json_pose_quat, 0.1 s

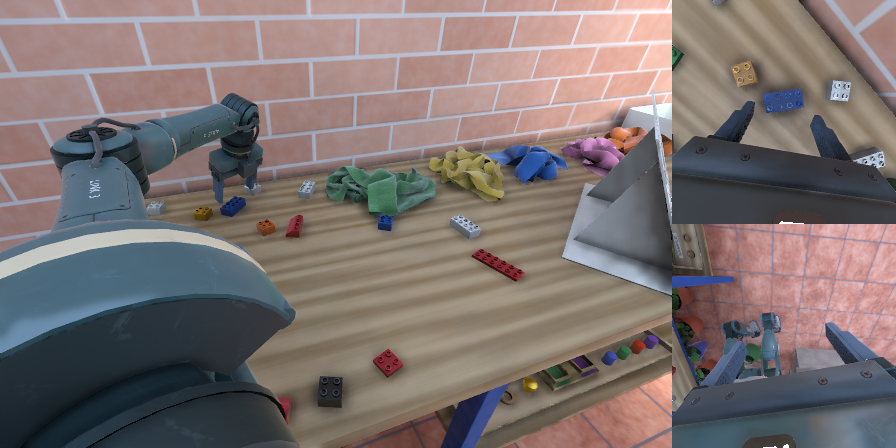R 330 -301 278, 0 0 -100, 0 -100 0, 110. L 298 782 63, -8 33 -94, 97 24 0, 79. Base. Head 54 34. Camera 81 71 445, 49 67 -57, 81 -59 0
{"right": {"position": [0.330, -0.301, 0.278], "rotation": [0.000, -1.000, 0.000, 0.000], "gripper": 0.110}, "left": {"position": [0.298, 0.782, 0.063], "rotation": [0.134, -0.607, -0.776, -0.106], "gripper": 0.079}, "base": [0.000, 0.000, 0.000], "head": [0.940, 0.601]}

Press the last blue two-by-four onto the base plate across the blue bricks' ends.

{"left": {"position": [0.295, 0.790, 0.062], "rotation": [0.142, -0.544, -0.821, -0.095]}}
